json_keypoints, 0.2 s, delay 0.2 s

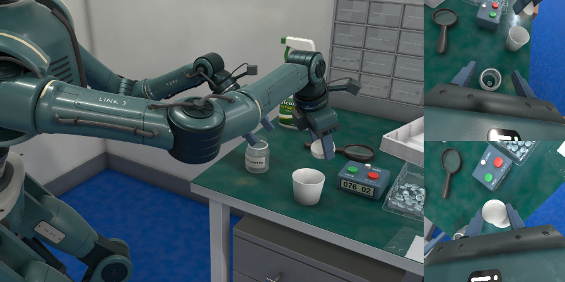R 654 -106 131, 32 15 -93, 9 -99 -13, 49. L 559 44 101, 52 -49 -70, -68 -73 0, 79. Camera 252 -954 607, 16 88 -45, 98 -19 -2
{"right": {"points": [615.0, -124.1, 242.8, 650.7, -72.0, 135.1, 656.7, -140.5, 126.2]}, "left": {"points": [496.9, 103.1, 185.6, 525.0, 8.0, 101.7, 593.1, 80.6, 101.3]}}

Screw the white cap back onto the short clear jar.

{"right": {"points": [582.5, -35.8, 248.4, 594.7, 4.6, 132.2, 609.7, -53.1, 129.0]}, "left": {"points": [481.9, 117.8, 122.5, 527.2, 6.3, 73.4, 595.4, 78.7, 72.8]}}
